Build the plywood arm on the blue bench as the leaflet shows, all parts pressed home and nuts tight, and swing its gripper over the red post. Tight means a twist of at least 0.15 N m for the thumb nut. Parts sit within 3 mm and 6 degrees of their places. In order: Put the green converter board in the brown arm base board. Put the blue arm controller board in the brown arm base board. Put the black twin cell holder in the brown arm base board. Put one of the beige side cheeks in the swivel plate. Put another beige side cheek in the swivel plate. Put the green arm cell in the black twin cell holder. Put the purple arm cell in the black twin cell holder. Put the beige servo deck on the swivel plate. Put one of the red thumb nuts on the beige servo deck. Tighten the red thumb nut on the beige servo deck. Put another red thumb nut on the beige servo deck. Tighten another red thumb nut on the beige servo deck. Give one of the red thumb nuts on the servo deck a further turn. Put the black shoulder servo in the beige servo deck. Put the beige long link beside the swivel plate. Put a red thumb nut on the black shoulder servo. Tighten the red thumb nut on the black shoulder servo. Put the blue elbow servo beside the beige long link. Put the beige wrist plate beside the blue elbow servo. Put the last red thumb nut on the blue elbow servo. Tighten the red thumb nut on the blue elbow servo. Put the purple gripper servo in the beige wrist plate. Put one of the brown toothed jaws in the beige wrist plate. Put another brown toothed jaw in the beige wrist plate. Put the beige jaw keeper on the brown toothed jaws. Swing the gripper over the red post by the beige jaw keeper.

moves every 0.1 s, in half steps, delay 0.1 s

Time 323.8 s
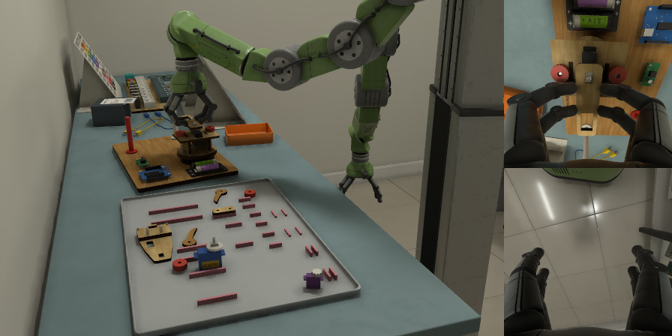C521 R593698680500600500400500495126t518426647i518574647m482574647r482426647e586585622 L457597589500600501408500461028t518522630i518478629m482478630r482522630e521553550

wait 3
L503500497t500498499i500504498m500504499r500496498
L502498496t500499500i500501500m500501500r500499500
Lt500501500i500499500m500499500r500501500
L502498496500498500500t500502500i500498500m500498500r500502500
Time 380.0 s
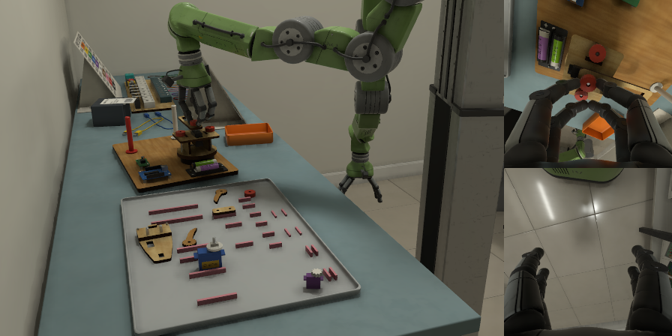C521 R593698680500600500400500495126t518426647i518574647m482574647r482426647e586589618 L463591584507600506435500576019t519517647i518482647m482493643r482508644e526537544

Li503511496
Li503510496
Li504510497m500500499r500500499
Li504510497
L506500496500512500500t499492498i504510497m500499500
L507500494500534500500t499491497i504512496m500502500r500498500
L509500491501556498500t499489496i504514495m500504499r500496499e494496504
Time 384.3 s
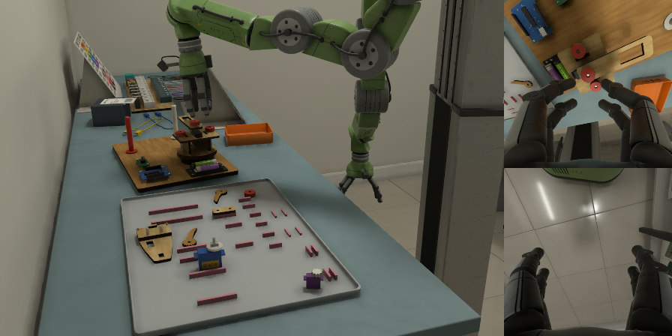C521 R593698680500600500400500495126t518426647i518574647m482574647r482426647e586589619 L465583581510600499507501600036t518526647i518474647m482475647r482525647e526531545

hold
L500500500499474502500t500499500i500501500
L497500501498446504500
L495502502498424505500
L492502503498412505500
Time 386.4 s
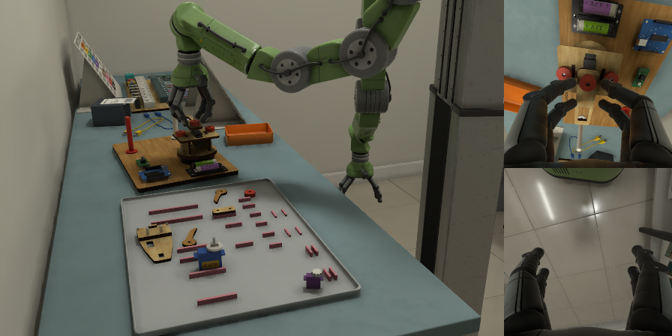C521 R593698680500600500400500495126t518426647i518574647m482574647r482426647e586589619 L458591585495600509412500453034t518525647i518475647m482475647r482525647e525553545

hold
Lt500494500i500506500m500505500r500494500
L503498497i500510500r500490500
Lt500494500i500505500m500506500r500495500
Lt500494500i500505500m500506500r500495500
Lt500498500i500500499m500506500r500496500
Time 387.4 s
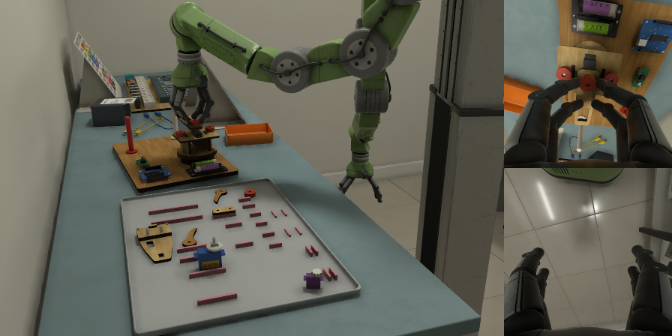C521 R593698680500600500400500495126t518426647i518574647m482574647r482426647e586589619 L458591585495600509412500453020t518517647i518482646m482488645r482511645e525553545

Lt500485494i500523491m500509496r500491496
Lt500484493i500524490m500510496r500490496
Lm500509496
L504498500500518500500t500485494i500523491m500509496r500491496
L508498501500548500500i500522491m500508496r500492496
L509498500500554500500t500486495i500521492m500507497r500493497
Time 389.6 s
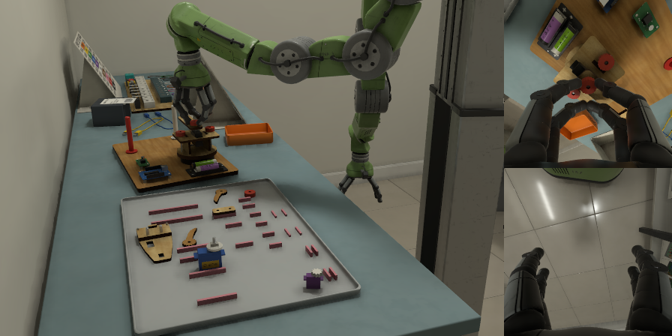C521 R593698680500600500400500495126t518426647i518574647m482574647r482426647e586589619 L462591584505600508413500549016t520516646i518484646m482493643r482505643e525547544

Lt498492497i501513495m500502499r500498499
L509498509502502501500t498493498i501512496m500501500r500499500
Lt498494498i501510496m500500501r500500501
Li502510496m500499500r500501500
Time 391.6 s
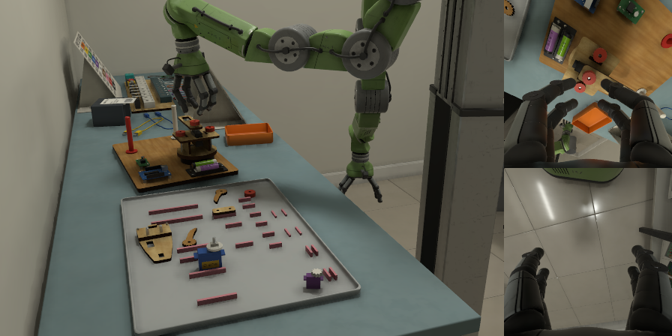C521 R593698680500600500400500495126t518426647i518574647m482574647r482426647e586589619 L462583584507599508422500563036t518526647i518474647m482475646r482525647e524541544

Lm500499500r500501500
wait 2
L505498465500506500500t500498500i500502500m500502500r500498500
L510498430499510502500t500493498i500509498m500509498r500490498
Re500502500 L512500400499514502500t500498499i500502499m500502499r500497499e533492447
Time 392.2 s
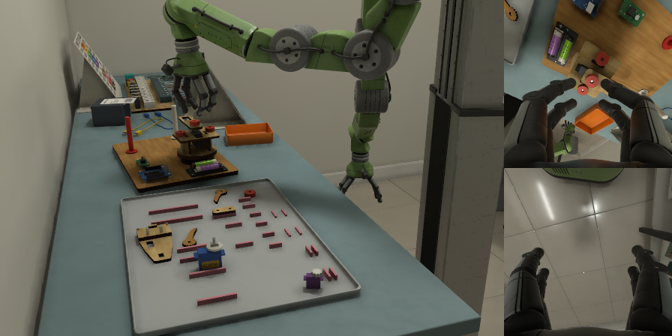C521 R593698680500600500400500495126t518426647i518574647m482574647r482426647e586589619 L462583579507600507424500565034t518525647i518475646m482475646r482525647e525541543

Re498502499 L512500385499518502500t500493498i500510497m500510497r500490497e536484444
L506500378499518502500t500502501i500497501m500497501r500504501
L500500377498518504500
L493500379497520503500
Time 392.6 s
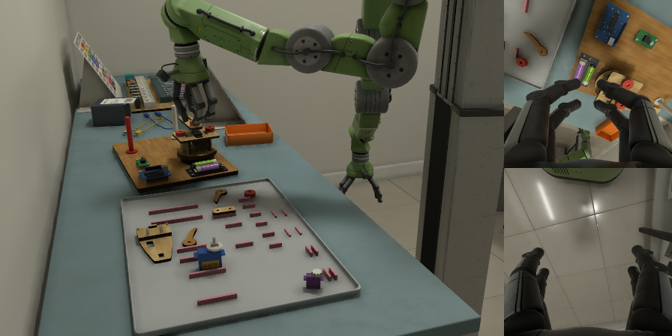C521 R593698680500600500400500495126t518426647i518574647m482574647r482426647e586589619 L464583556505600507432498574024t518521646i518480645m482481645r482519645e532540531

L491500378497520501500
L489500377497518501500
L491500378497518503500
L493500379497518503500
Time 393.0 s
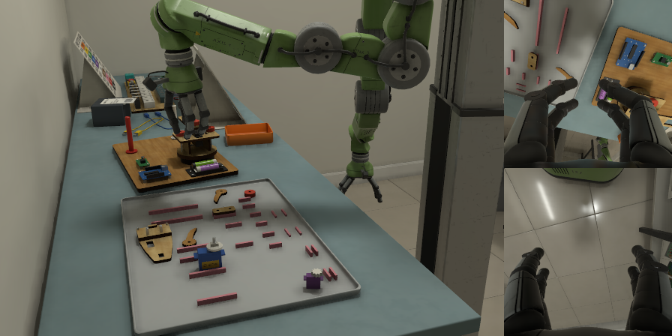C521 R593698680500600500400500495126t518426647i518574647m482574647r482426647e586589619 L461583530504600505443498582031t518523647i518477646m482477646r482523646e534538521

L499500379497516501500
L506498380497516503500e501500459
L511500378497516503500e504506458
L516500380497516503500e505502459
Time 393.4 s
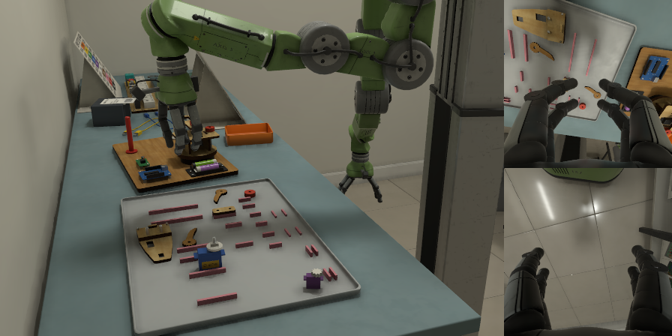C521 R593698680500600500400500495126t518426647i518574647m482574647r482426647e586589619 L461583505503600503454498589031t518523647i518477646m482477646r482524646e534537512

L523500381497518501500e509496460
L530500384497518501500e512498459
L534498386497516503500e513498460
L538498386497518503500e515496461
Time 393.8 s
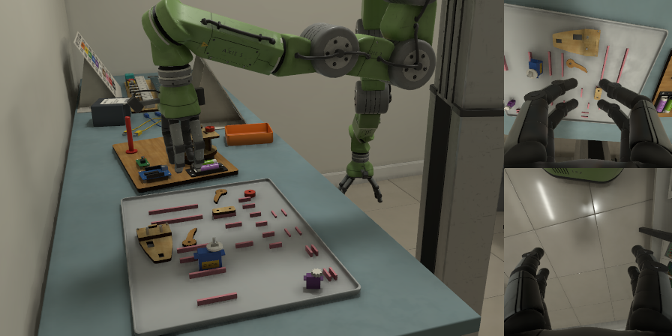C521 R593698680500600500400500495126t518426647i518574647m482574647r482426647e586589619 L466583479502600502466499594031t518523647i518477646m482477646r482524646e536537503

L542500387497518503500
L544506392497520503500
L543518403497520501500
L531554426497514501500
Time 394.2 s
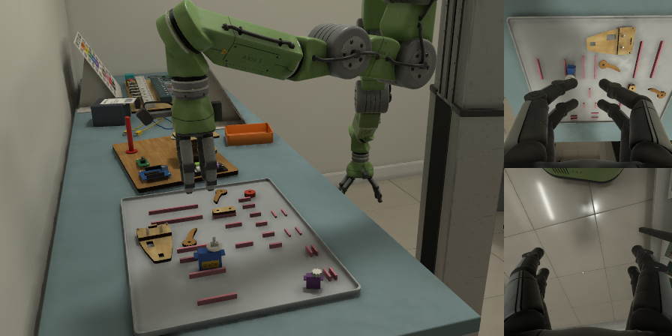C521 R593698680500600500400500495126t518426647i518574647m482574647r482426647e586589619 L475584456500600501479499598031t518523647i518477646m482477646r482524646e540536495

L514584454
L505584480
L502560496
L501532503
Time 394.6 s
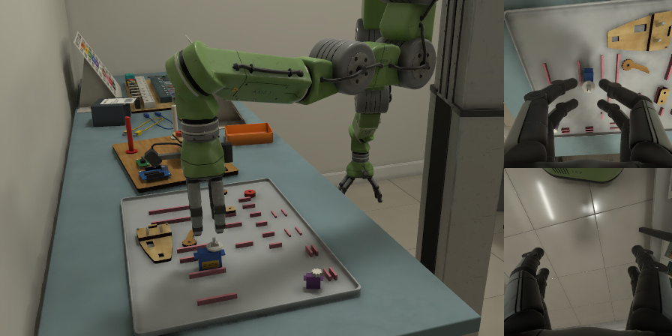C521 R593698680500600500400500495126t518426647i518574647m482574647r482426647e586589619 L478600447500600500484500599031t518523647i518477646m482477646r482524646e541543491

hold
hold
hold
hold
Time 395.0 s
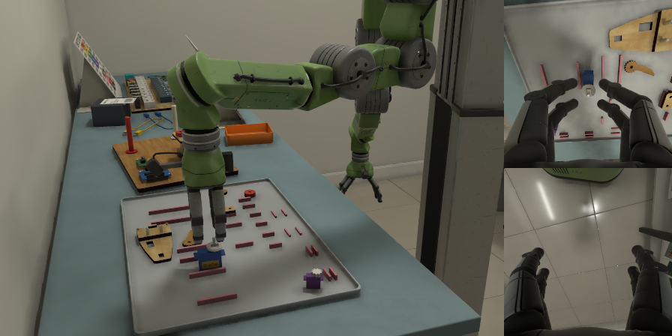C521 R593698680500600500400500495126t518426647i518574647m482574647r482426647e586589619 L477602447499600500483500599031t518523647i518477646m482477646r482524646e541545491

hold
hold
hold
L503498503
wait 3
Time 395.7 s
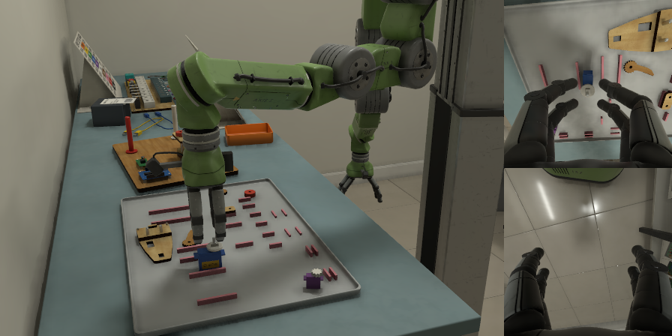C521 R593698680500600500400500495126t518426647i518574647m482574647r482426647e586589619 L477602448499600500483500599031t518523647i518477646m482477646r482524646e541545491

L502510501500498500500
L504522502500496500500
L504528502
L502528501
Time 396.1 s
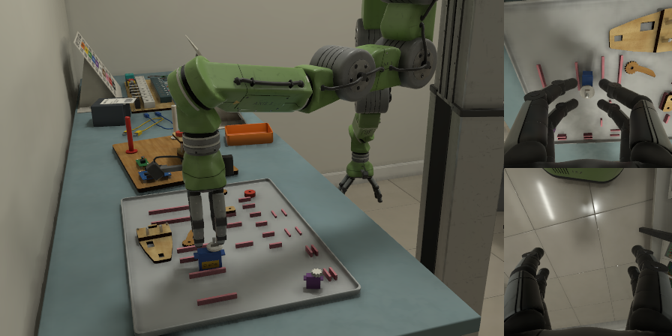C521 R593698680500600500400500495126t518426647i518574647m482574647r482426647e586589619 L478604448500600500482500598031t518523647i518477646m482477646r482524646e541546491

L502524501500500500500
L502520501
L503516499
L503512499
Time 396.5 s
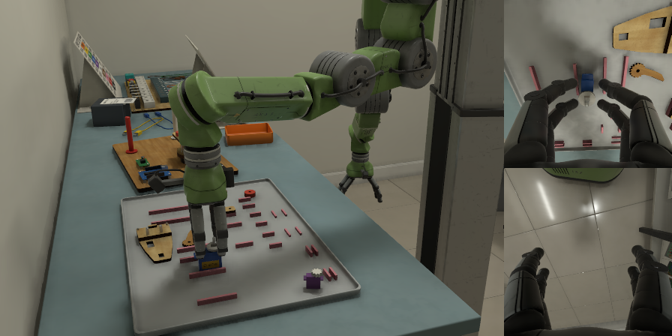C521 R593698680500600500400500495126t518426647i518574647m482574647r482426647e586589619 L478610448500600500482500598031t518523647i518477646m482477646r482524646e541549491

L502506501
hold
hold
hold
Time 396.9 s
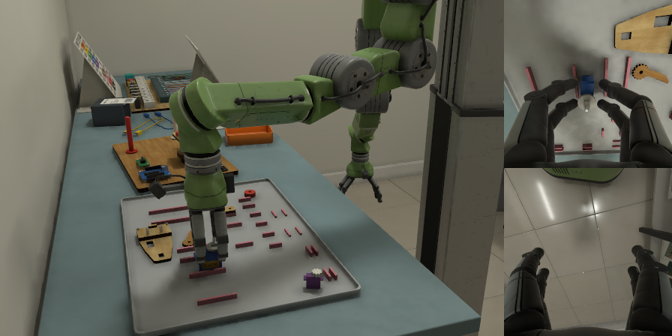C521 R593698680500600500400500495126t518426647i518574647m482574647r482426647e586589619 L478612448500600500482500598031t518523647i518477646m482477646r482524646e541550492

Lt500495500i500504500m500504500r500495500
hold
Lt500495500i500504500m500504500r500495500
Lt500495500i500505500m500504500r500495500
Lt500495500m500504500r500495500
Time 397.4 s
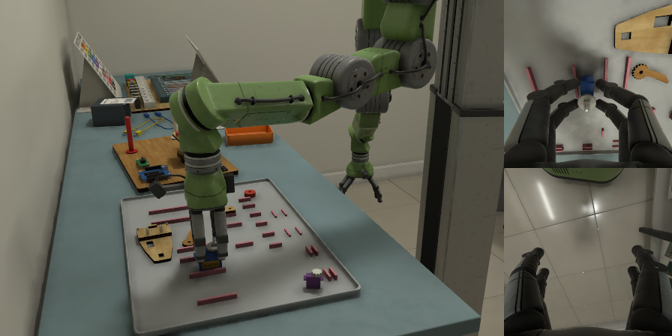C521 R593698680500600500400500495126t518426647i518574647m482574647r482426647e586589619 L478612448500600500482500598022t518518647i518480646m482481646r482519647e541550492

Lt500495500i500504500m500504500r500495500
Lt500501500i500499500m500501500r500495500
Lt500497498i500505498m500505498r500496498
Lt500492497i500512496m500511496r500490496
Lt500488495i500517493m500517493r500484492
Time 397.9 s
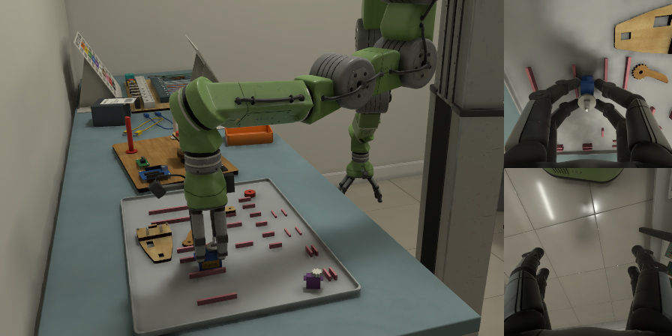C521 R593698680500600500400500495126t518426647i518574647m482574647r482426647e586589619 L478612448500600500482500598018t518516647i518482647m482482647r482515647e541550492

Lr500484493
Li500516494
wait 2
L502494501
L502490501
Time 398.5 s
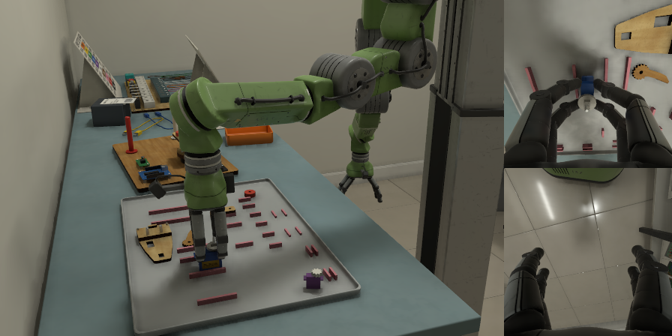C521 R593698680500600500400500495126t518426647i518574647m482574647r482426647e586589619 L478612448500600500482500598015t518514646i518483646m482484646r482514646e541550492

L502484501
L502478501
L502466501
L503456499
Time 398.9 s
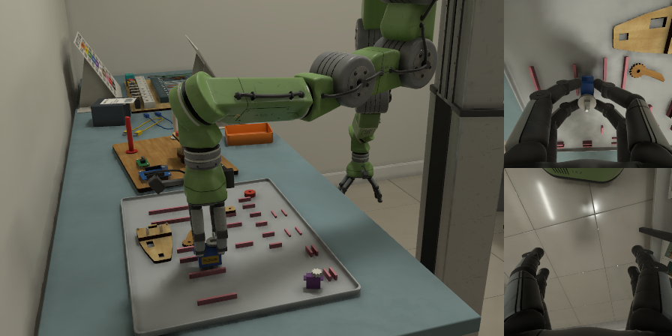C521 R593698680500600500400500495126t518426647i518574647m482574647r482426647e586589619 L478609448500600500482500598015t518514646i518483646m482484646r482514646e541548492

L504468500
hold
L502498501
hold
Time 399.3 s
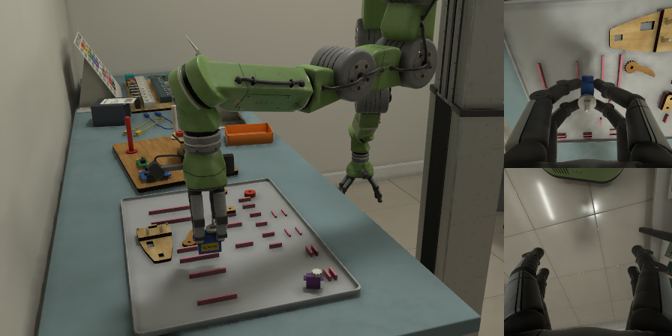C521 R593698680500600500400500495126t518426647i518574647m482574647r482426647e586589619 L478603448500600500482500598015t518514646i518483646m482484646r482514646e541546492

hold
hold
L502466501
L502430501
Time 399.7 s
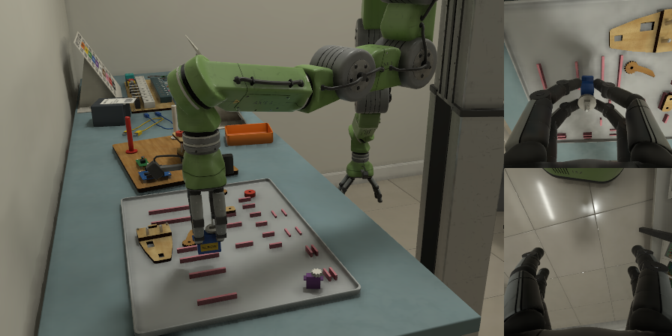C521 R593698680500600500400500495126t518426647i518574647m482574647r482426647e586589619 L478603448500600500482500598015t518514646i518483646m482484646r482514646e541546491

L499398506
L494386517501498498500
L475408537501486498500
L453442556501474498500
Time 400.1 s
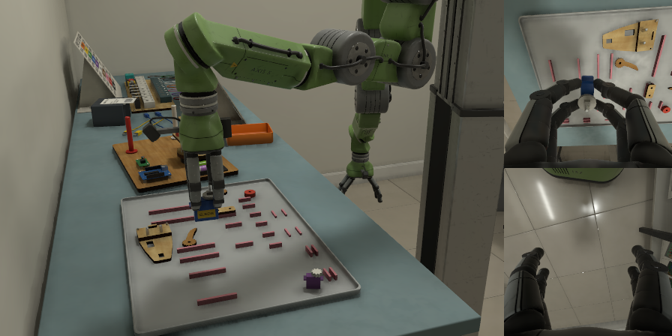C521 R593698680500600500400500495126t518426647i518574647m482574647r482426647e586589619 L477585449500600500481500598015t518514646i518483646m482484646r482514646e540537492

L437474577500464500500
L432490594500460500500
L442498610500460500500
L453498619502460501500
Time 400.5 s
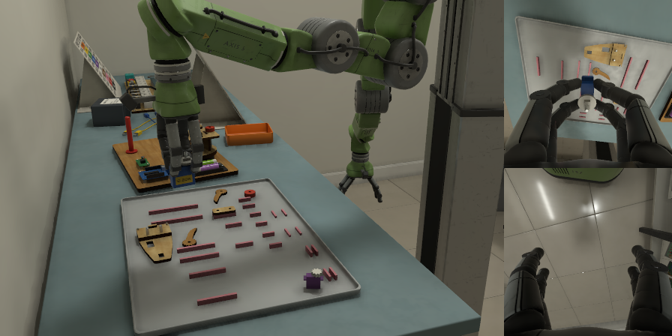C521 R593698680500600500400500495126t518426647i518574647m482574647r482426647e586589619 L465578464501600499459501591015t518514646i518483646m482484646r482514646e533533496

L465498622501462503500
L470498625499462502500
L479498626500462500500e488506552
L482498628502462501500e491500551
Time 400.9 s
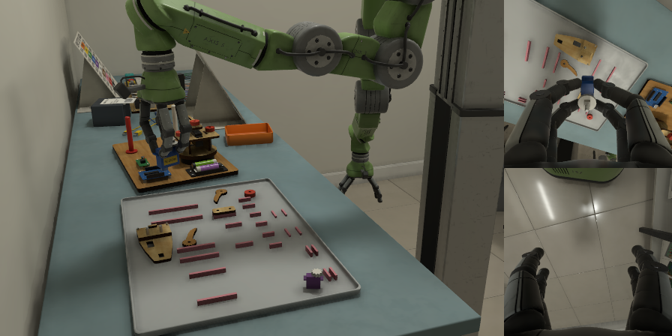C521 R593698680500600500400500495126t518426647i518574647m482574647r482426647e586589619 L456578490500600499434501575015t518514646i518483646m482484646r482514646e528536506

L490500629502462501500e497500551
L497500628502462501500e497502551
L506498628502460501500e501500551
L513498628502460501500e503500552
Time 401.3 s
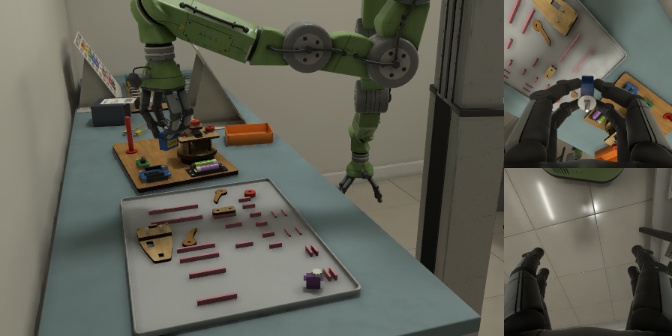C521 R593698680500600500400500495126t518426647i518574647m482574647r482426647e586589619 L453578518500600499416501554015t518514646i518483646m482484646r482514646e527536517

L520498627502458501500e506500551
L522498626502456501500e503502552
L520498627502456501500e496502553
L514500627501456498500e490496557
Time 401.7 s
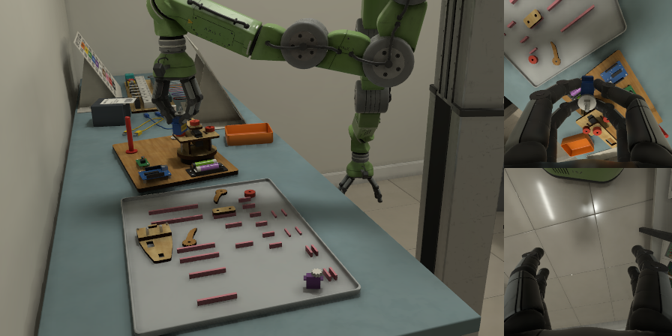C521 R593698680500600500400500495126t518426647i518574647m482574647r482426647e586589619 L456578545500600499403500526015t518514646i518483646m482484646r482514646e528537528

Re501500498 L503500626501454498500e477494562
Re500496500 L492498626502454501500e468494567
L485498627502456501500
L481498621502458501500
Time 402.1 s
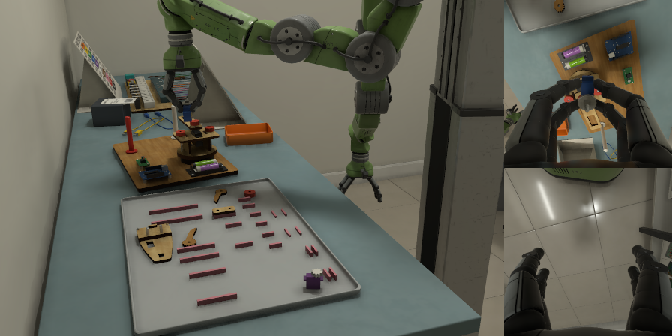C521 R593698680500600500400500495126t518426647i518574647m482574647r482426647e586589618 L457578573501600499400501493015t518514646i518483646m482484646r482514646e524535542

L485500598503460503500
L490502572503466503500t500489496r500486495
L493512550503478503500
L493522536
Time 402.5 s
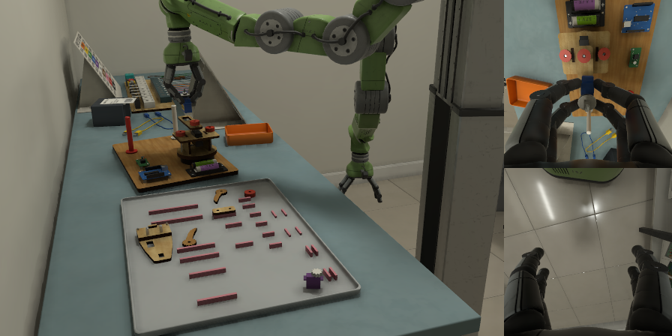C521 R593698680500600500400500495126t518426647i518574647m482574647r482426647e586589618 L453579595501600499406501466015t518514646i518483646m482484646r482514646e517532555

L496528518
L498522504
L500514496
hold
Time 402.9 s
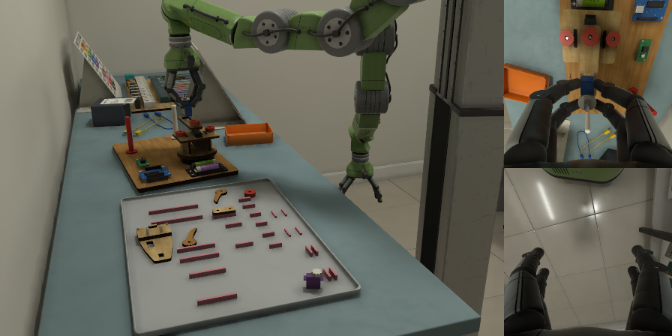C521 R593698680500600500400500495126t518426647i518574647m482574647r482426647e586589618 L452584601500600500408500462015t518514646i518483646m482484646r482515646e516533558

hold
hold
hold
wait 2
L501496494
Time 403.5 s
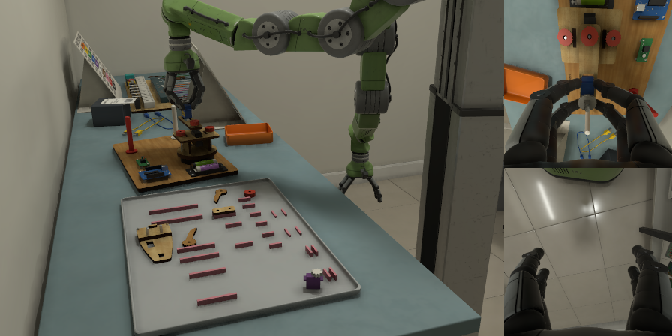C521 R593698680500600500400500495126t518426647i518574647m482574647r482426647e586589618 L452585600500600500407500462015t518514646i518483646m482484646r482515646e516534558

hold
hold
hold
L503500497500502500500
L502504496497502501500
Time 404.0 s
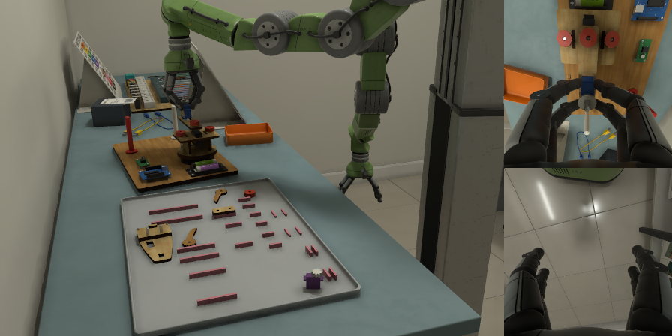C521 R593698680500600500400500495126t518426647i518574647m482574647r482426647e586589618 L452584600500600500407500462015t518514646i518483646m482484646r482515646e516534557

L502504496
L501502498
L503504497
L503506497
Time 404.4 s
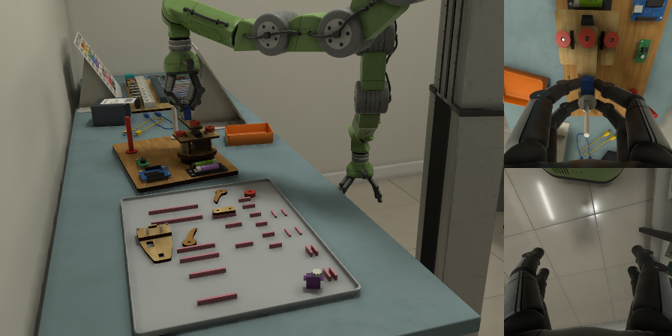C521 R593698680500600500400500495126t518426647i518574647m482574647r482426647e586589618 L452585600499600499407499463015t518514646i518483646m482484646r482515646e516534558

L503506497
L502508496
hold
hold
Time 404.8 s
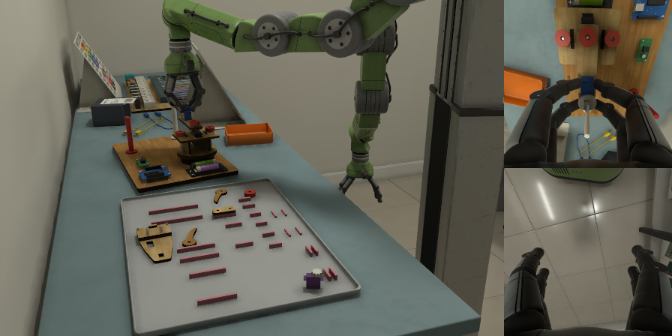C521 R593698680500600500400500495126t518426647i518574647m482574647r482426647e586589618 L452587600499600499407499463015t518514646i518483646m482484646r482515646e516535558

hold
hold
hold
L502504496
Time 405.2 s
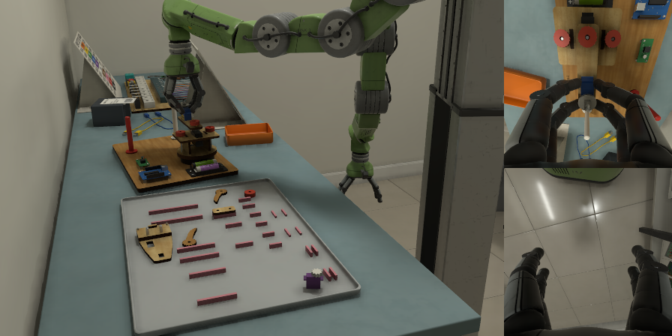C521 R593698680500600500400500495126t518426647i518574647m482574647r482426647e586589618 L452587600499600499407499463015t518514646i518483646m482484646r482515646e516535558

L502510496
L502514496
L502514495
L504514495
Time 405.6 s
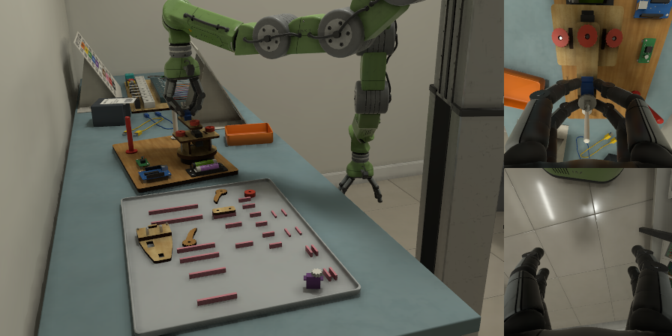C521 R593698680500600500400500495126t518426647i518574647m482574647r482426647e586589618 L452589600499600499407499463015t518514646i518483646m482484646r482515646e516536558

L502514495
hold
hold
hold
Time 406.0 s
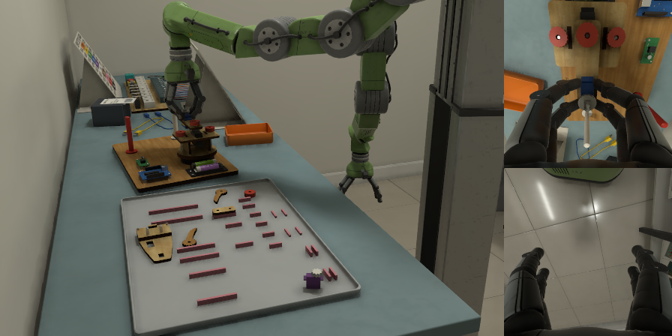C521 R593698680500600500400500495126t518426647i518574647m482574647r482426647e586589618 L452591600499600499407499463015t518514646i518483646m482484646r482515646e516537557

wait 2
L503500497t500494498i500509497m500508498r500493498
Lt500501500i500501500m500501500r500499500
Li500499500m500499500r500501500
L503498497t500501500i500498500m500499500r500502500
L503490497t500502500i500498500m500498500r500502500
L503478497t500503500i500497500m500497500r500503500
L503470497t500505500i500496500m500495500r500505500
